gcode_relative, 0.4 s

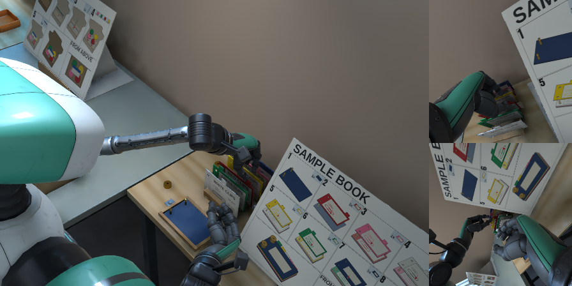R 464 -14 146, 49 84 23, 71 -23 -66, 17, tips 15 31 124, 21 63 125, 4 63 125, -12 63 122, -27 65 109. L 616 33 120, 12 -17 -98, -99 -6 -11, 6, tips 15 -31 124, 15 -62 125, 6 -44 74, -10 -40 66, -21 -39 60. Base. Camera -54 -510 1000, 52 52 -68, 73 -68 4

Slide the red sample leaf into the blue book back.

T1 G91 G1 X0.0 Y0.0 Z0.0 A0.0 B0.0 C0.0 S16.7
T2 G91 G1 X0.7 Y-0.5 Z-0.3 A0.0 B-0.1 C0.2 S6.3
